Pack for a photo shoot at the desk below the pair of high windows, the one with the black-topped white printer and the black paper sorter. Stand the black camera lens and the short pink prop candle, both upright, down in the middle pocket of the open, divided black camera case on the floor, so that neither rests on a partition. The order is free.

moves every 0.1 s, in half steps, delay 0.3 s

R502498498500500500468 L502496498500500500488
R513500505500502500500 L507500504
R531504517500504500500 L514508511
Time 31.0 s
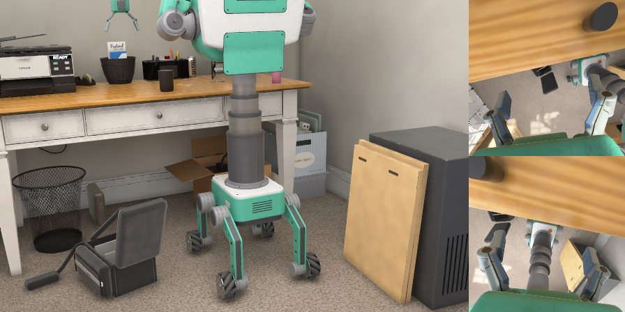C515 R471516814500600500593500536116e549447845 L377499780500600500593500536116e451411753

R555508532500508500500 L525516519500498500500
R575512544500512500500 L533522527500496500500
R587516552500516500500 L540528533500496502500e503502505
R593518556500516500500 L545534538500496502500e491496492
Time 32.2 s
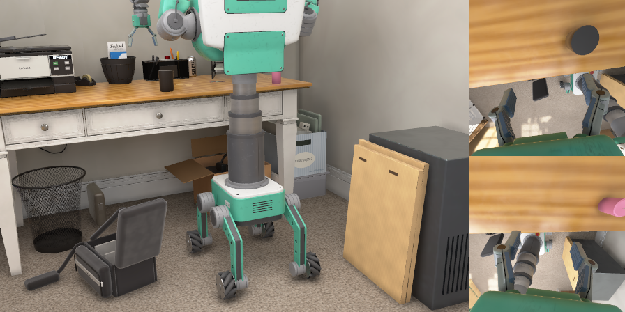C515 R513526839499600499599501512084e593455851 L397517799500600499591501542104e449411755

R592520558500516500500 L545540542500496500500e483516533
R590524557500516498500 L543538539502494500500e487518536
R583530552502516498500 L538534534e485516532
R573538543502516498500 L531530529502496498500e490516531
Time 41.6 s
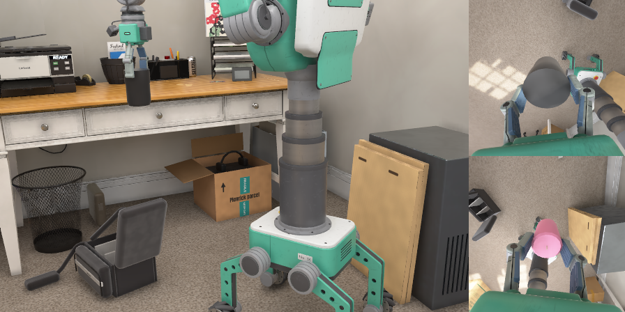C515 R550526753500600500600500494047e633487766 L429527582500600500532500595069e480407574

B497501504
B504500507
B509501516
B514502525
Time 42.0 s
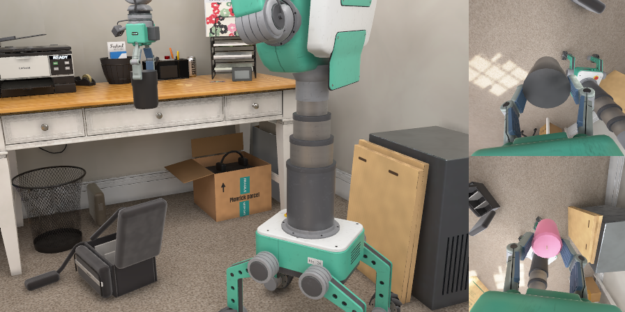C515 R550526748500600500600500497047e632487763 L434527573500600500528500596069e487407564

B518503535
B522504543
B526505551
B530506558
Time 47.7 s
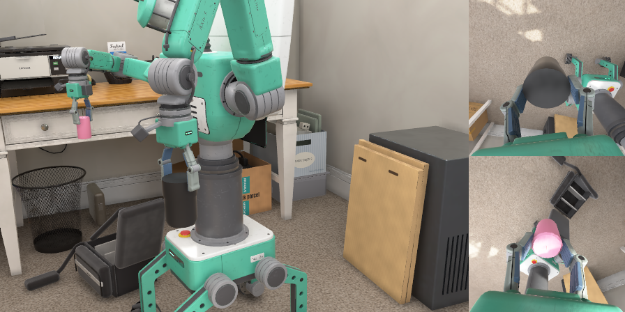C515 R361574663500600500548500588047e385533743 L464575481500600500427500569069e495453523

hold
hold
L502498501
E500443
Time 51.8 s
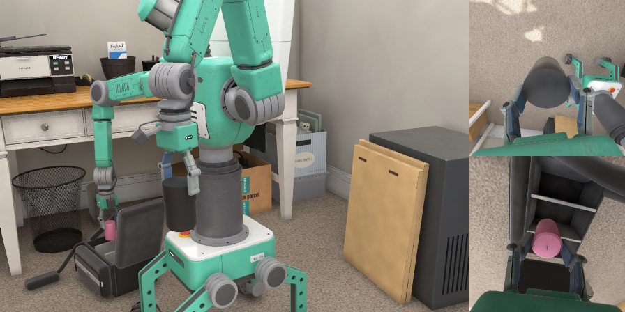C515 R360698712500600500578500562047e368560724 L464576481500600500427500569069e496456524

R502496501
hold
R501504498
R502522494
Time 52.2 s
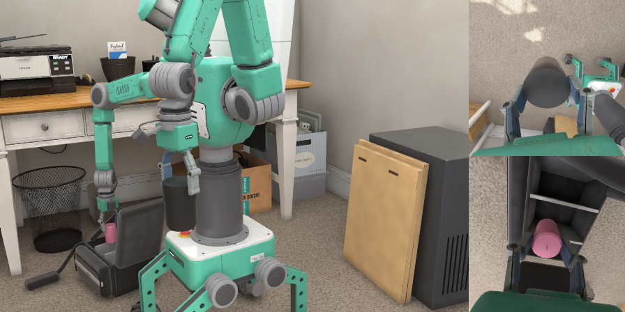C515 R360699712500600500578500562047e368562724 L464576481500600500427500569069e496456524

R505544493
R504562495
R503574499
R501578498
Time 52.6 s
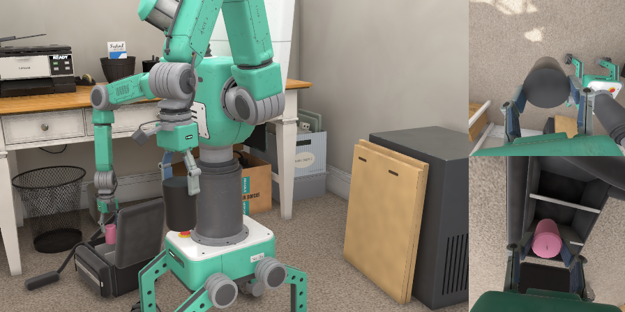C515 R360701712500600500578500562047e368564723 L465576481500600500427500569069e496456524

R502576501
R502570501
R500566500
R500564500
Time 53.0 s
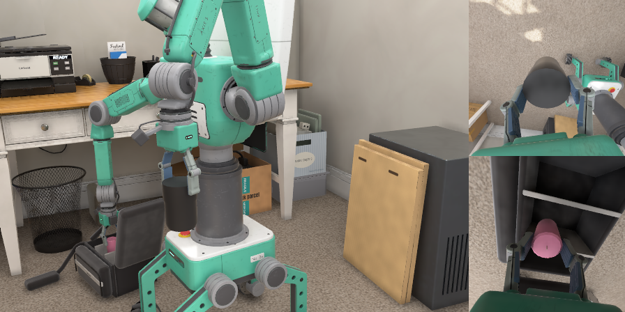C515 R361718711500600500578500562047e367579713 L464576481500600500427500569069e496456524

R500558500
R500548500
R498536499
R497526501
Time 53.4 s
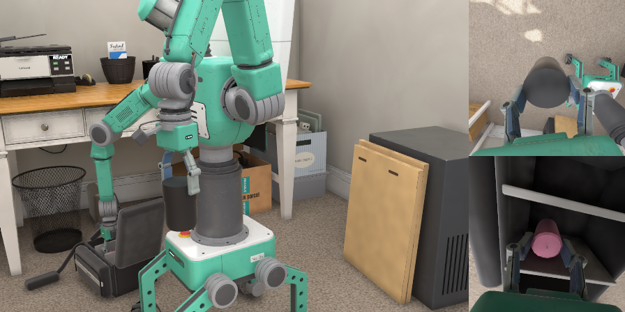C515 R361733711500600500578500562047e371595699 L464576481500600500427500569069e496456524

R500518500
R501512498
R501506498500500500510
R500498500500500500509
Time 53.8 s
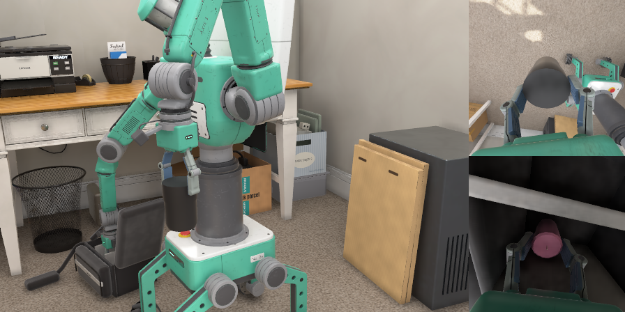C515 R361742711500600500578500562047e378607691 L464576481500600500427500569069e496456524

hold
R502498501
hold
hold
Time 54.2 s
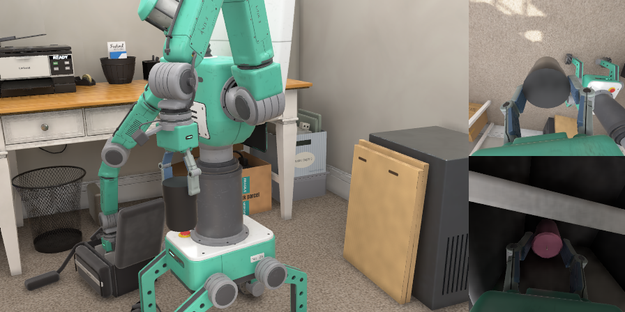C515 R361744710500600500578500562047e381610689 L465576481500600500427500569069e496456524

R499488502
R499472502
R499452504
R500438500
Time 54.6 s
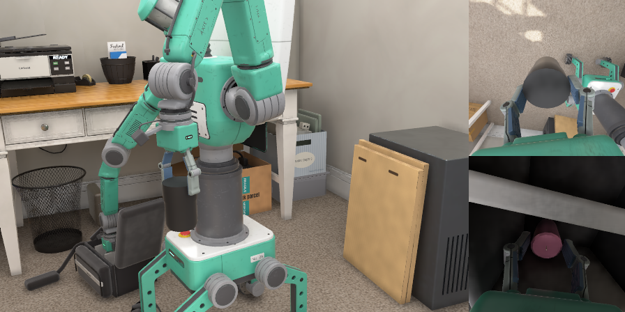C515 R361744711500600500578500562056e381611689 L464576481500600500427500569069e496456524

R502424501
R503410499
R503398499
R503394499e490396586
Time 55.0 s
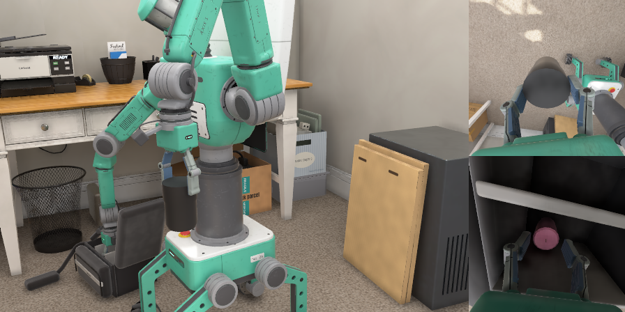C515 R361736711500600500578500562056e373600696 L464576481500600500427500569069e496456524

R504392499500500500540
R504390501500500500540
R504388501500500500540
R503386503501500498540
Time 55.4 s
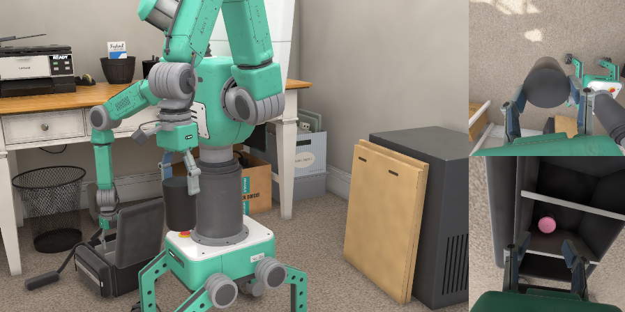C515 R360717711499600500578500562056e368578715 L464576481500600500427500569069e496456524

R503386503501500498540e543412569
R503384503501502498540e590438599
R508386496501502498530e632476612
R507390481e642512594
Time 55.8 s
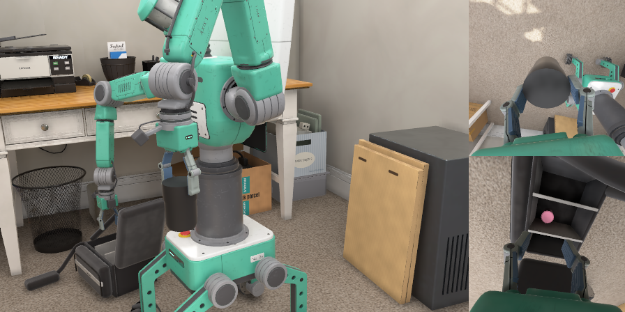C515 R360694711499600500578501563063e371557729 L464576481500600500427500569069e496456524

R504398461e604522559
R500414434e540516519
R502428418501500498500
R500438406
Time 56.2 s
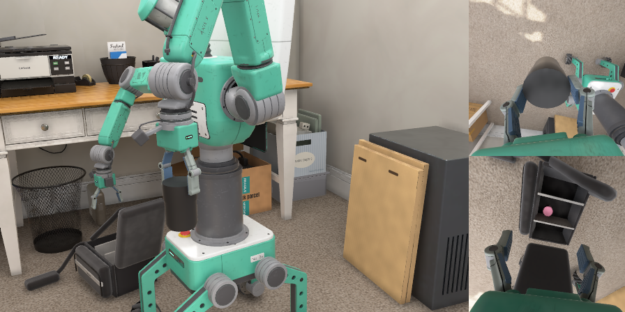C515 R361670709499600500578500562113e396551750 L465576481500600500427500569069e496456524

R501442403
R500444400
R500446400
R501450409
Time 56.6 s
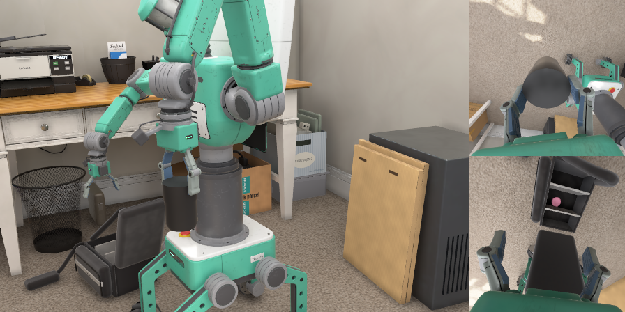C515 R361654692500600500578500563116e398552751 L465576481500600500427500569069e496456524

R500456423
R501466443
R503478463
hold
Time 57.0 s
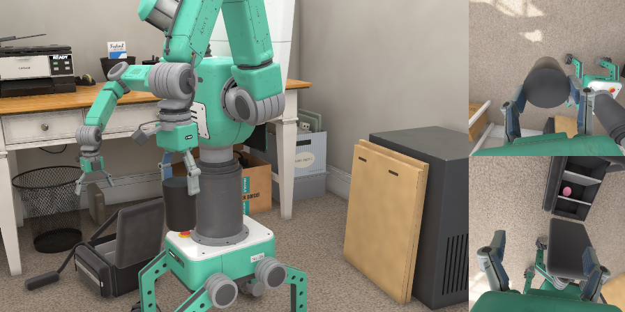C515 R360644672500600500578500562116e381544740 L464576481500600500427500569069e496456524

hold
R502498501
hold
B499500498
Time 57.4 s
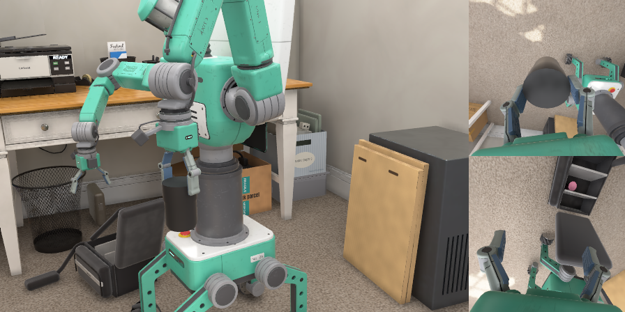C515 R360639664500600500578500562116e374540734 L464576481500600500427500569069e496456524

B495499492
B490499482
B484498470
B478498460
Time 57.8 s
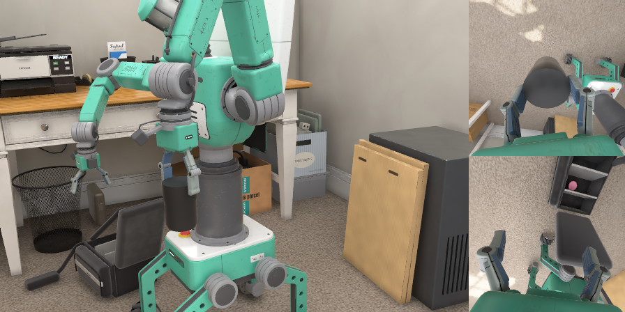C515 R361639664500600500578500562116e375540734 L464576481500600500427500569069e496456524

B473497451
B468497442
B464497434
B461497428
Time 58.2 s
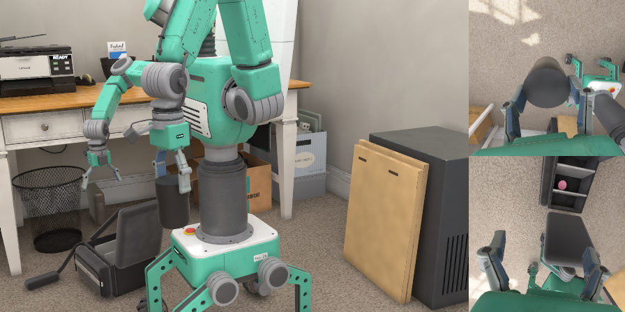C515 R368639674500600500582500557116e390540746 L460576485500600500432500573069e494456527

B458497423
B456497420
B455497418
B455497417
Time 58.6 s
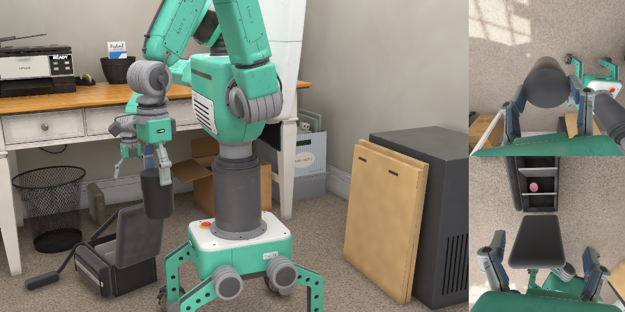C515 R396639704500600500592500540116e429540768 L449576500500600500448500585069e491456534

B456497418
B456497419
B458497423
B461497429
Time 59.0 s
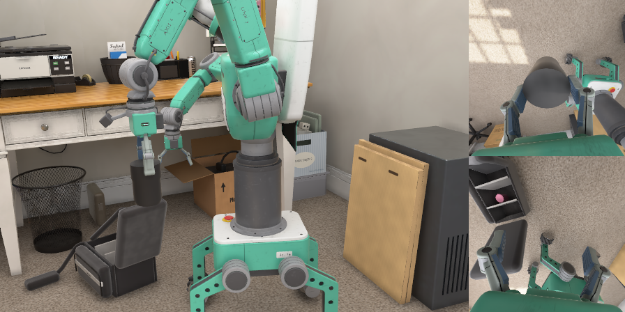C515 R437639730500600499599500517116e483540785 L440576520500600500469500595069e488456543

B465498435
B469498442
B474498451
B479498461
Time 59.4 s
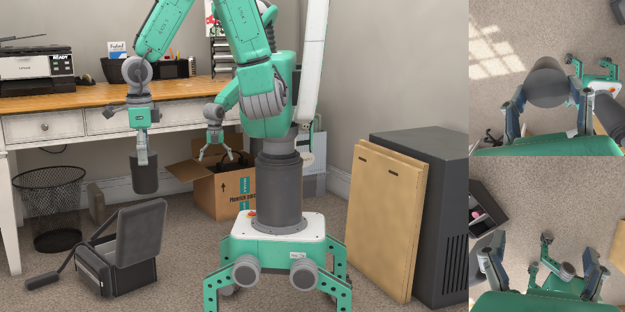C515 R480639746500600500600500495116e537540789 L436576540500600500491500600069e488456552

B485498471
B490498482
B496499492
B502499493
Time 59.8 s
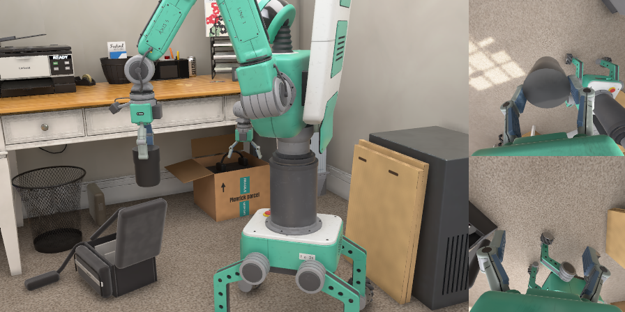C515 R509639751500600500598500480116e572540785 L435576554500600500506500600069e488456557

B509497485
B516494474
B522491462
B527488452
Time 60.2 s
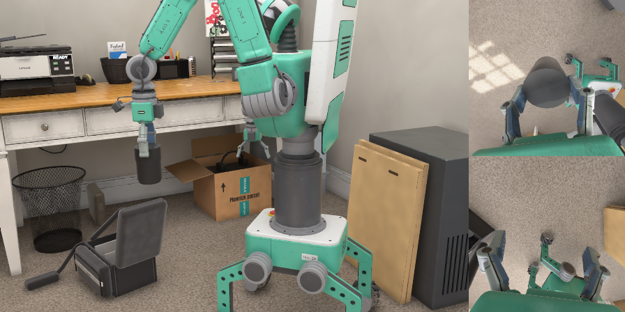C515 R516639752500600500597500476116e581540784 L435576558500600500510500599069e488456559

B531486443
B535484435
R501498502 B539482428
B542481423
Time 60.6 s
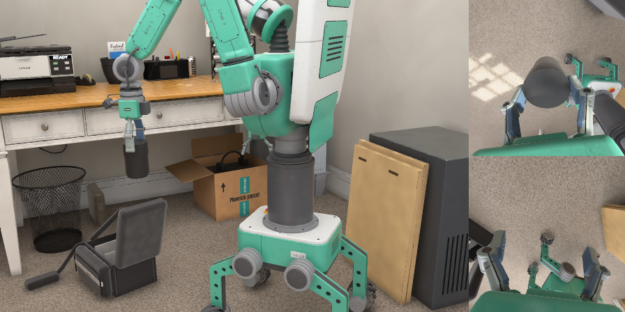C515 R523639760500600500594500466116e591540786 L422576576500600500520500598069e476456572

B543480419
B543479417
B544479418
B543480421
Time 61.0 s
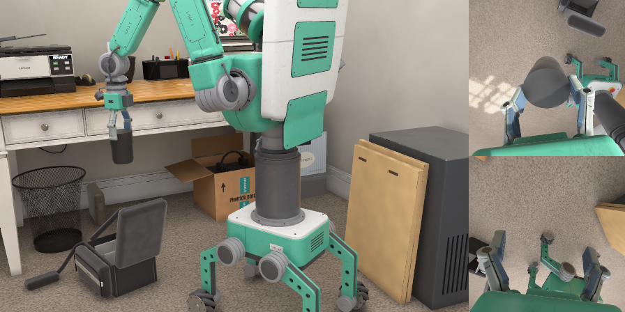C515 R540639776500600500585500448116e611540787 L403576616500600500540500592069e455456601

B541481424
B538482428
B534484435
B530486443
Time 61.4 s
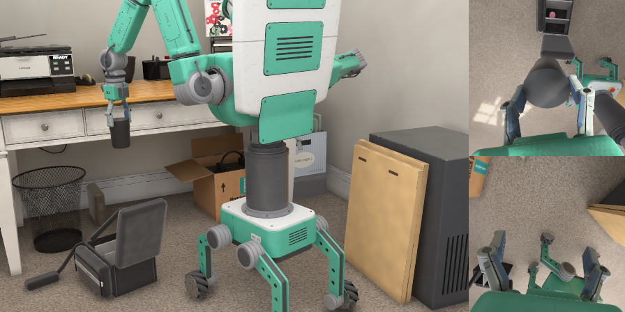C515 R560639788500600500573500431116e635540783 L393576659500600500558500582069e440456639

B526489452
B521491462
B514494473
B508497485
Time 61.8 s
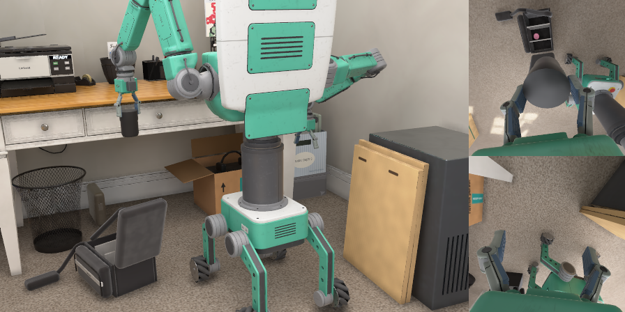C515 R584639795500600500556500417116e653540775 L393576707500600500574500567069e434456672

hold
hold
hold
hold
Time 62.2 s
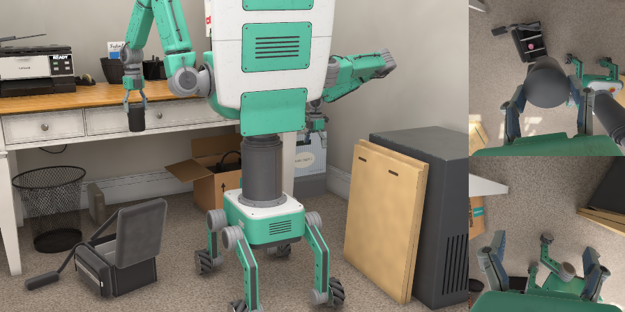C515 R594639797500600500548500413116e661540771 L396576725500600500580501560069e433456686

hold
L492514499
L484536497
L474562497
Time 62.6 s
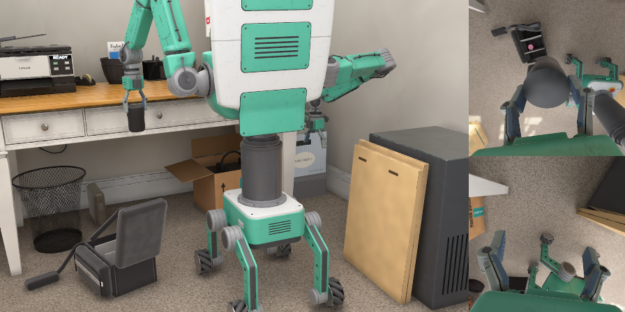C515 R593639797500600500549500413116e660540771 L395576725500600500580500560069e433456686

L468578498
L462592497
L460596497500498500500
L460598495
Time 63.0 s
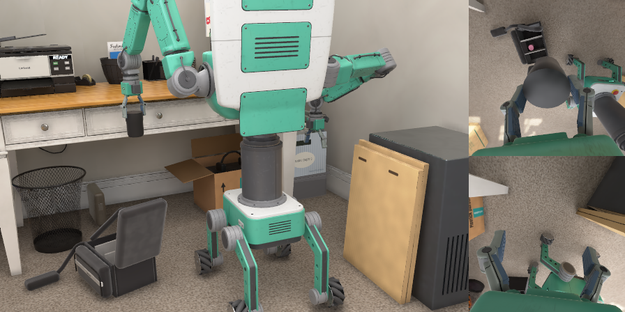C515 R593639797500600500549500413116e660540771 L393583725500600500580500560069e426459691

L460598497
L460598497
L462598497
L464598498
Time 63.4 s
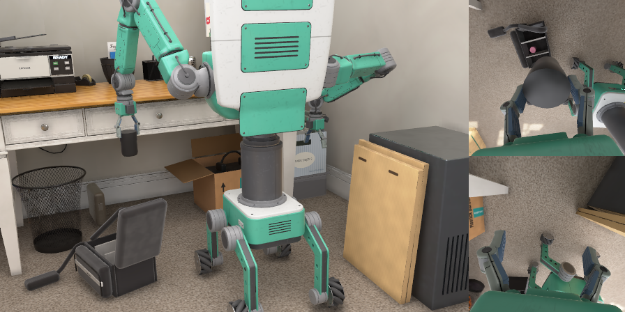C515 R593639797500600500549500413116e661540771 L385604724500600500579500561069e408471703

L464598498
L468600498502498500500
L476600498
L486602499
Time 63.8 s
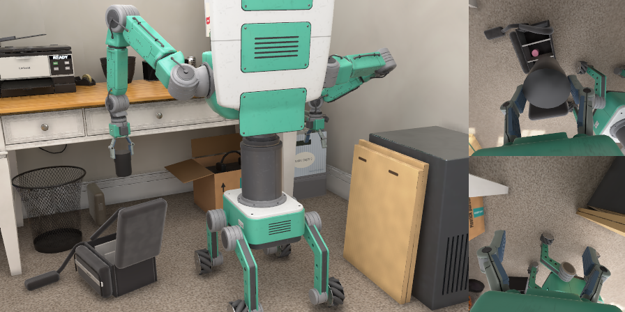C515 R593639797500600500548500413116e661540771 L377626724500600500579500561069e392489711

L492604499
L498604500
L500604500500498500500
L502602500
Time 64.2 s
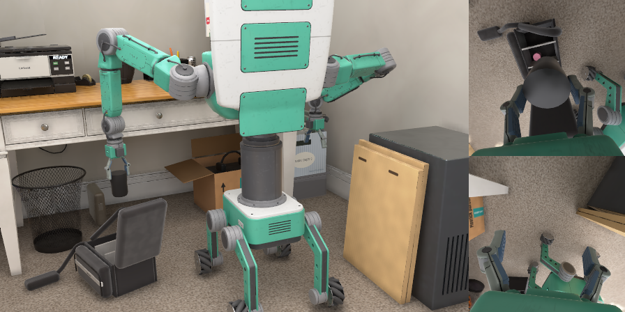C515 R593639797500600500549500413116e661540771 L371648724500600500579500562069e381510716

L500602498
L500594498
L502584500
L502562500
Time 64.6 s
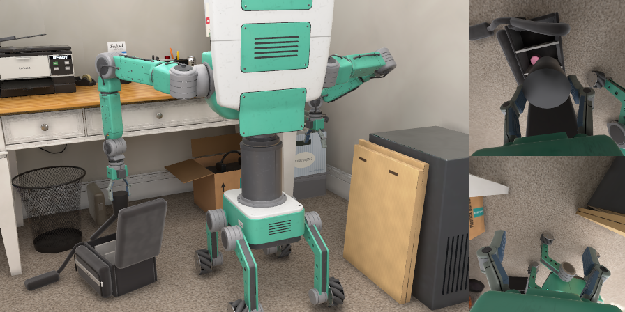C515 R593639797500600500549500413116e661540771 L371672724500600500578500563069e377533719

L500542500
L500518500
hold
hold
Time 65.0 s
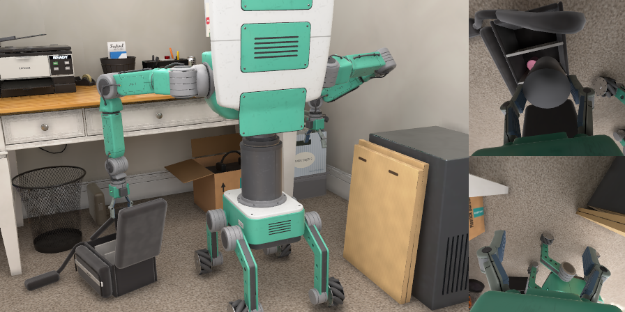C515 R593639797500600500549500413116e661540771 L371691724500600500578500563069e377552720

hold
hold
hold
hold
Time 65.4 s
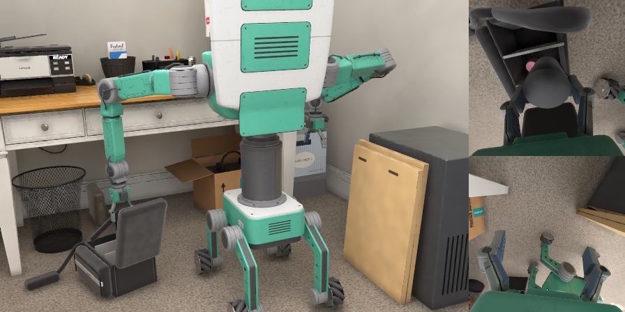C515 R593639797500600500548500413116e661540771 L371693724500600500578500563069e377555719

L500494502
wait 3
L500514498
L501536496
L501560496
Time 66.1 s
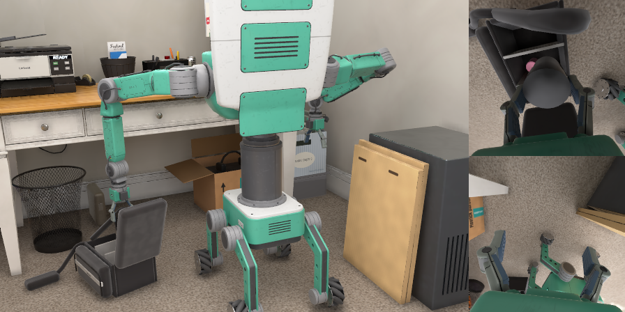C515 R593639797500600500549500413116e661540771 L371693724500600500578500563069e377555719

L500572500
L502578498
L502578498
L500572500
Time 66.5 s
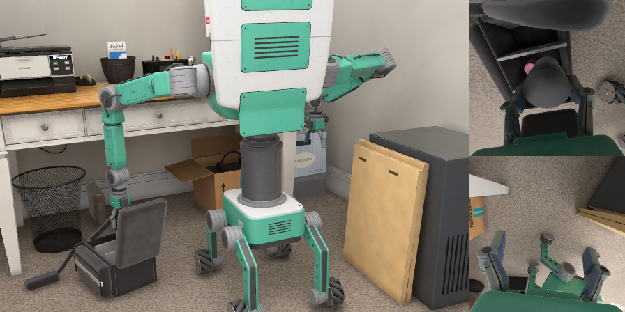C515 R593639797500600500549500413116e661540771 L371701724500600500578500563069e378563718

L500566500
L500562500
L500562500
L500552500
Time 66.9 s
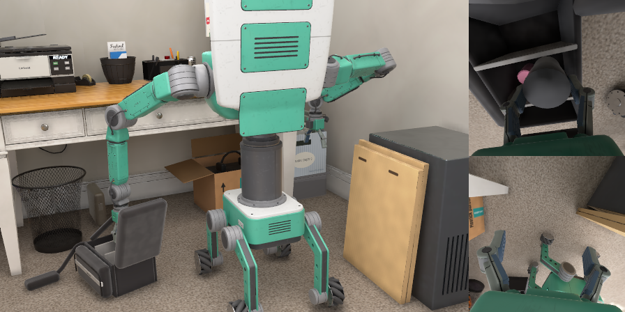C515 R593639797500600500548500413116e661540771 L371720724500600500578500563069e383581715

L500540500
L500530502
L500522500
L500512500
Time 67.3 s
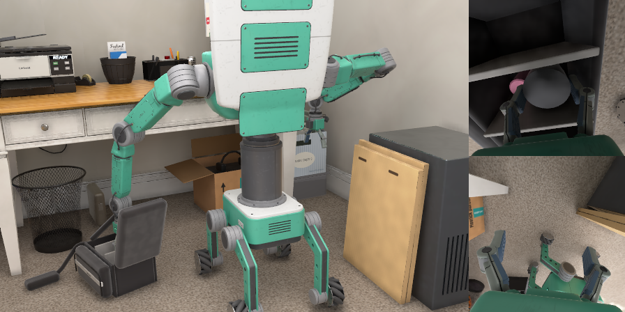C515 R593639797500600500548500413116e661540771 L371733724500600500578500563069e390596710

L500508500500500500510
hold
hold
hold
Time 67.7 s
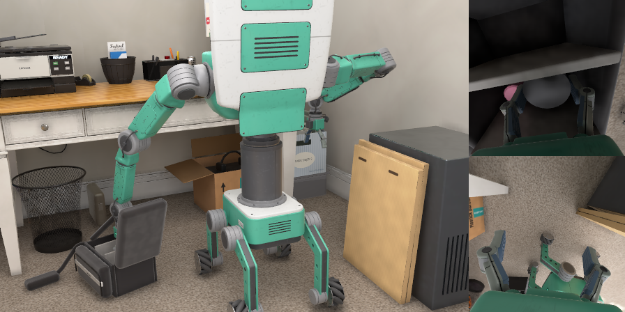C515 R593639797500600500549500413116e661540771 L371738724500600500578500563070e395605706

hold
hold
L500494498
L500482500
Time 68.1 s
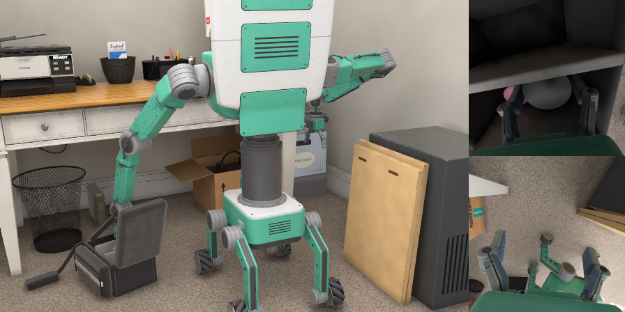C515 R593639797500600500549500413116e661540771 L371738724500600500578500563080e397606705

L498466500
L498452500
L500440498
L500426500
L500414500500500500500
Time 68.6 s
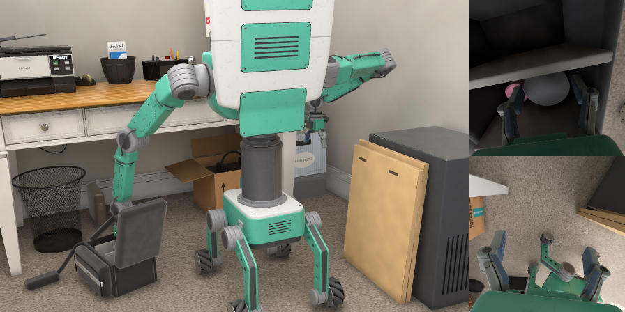C515 R593639797500600500549500413116e660540771 L371735724500600500578500562080e393601708

L500406498
L500404498500500500536
L498404500
L500402500
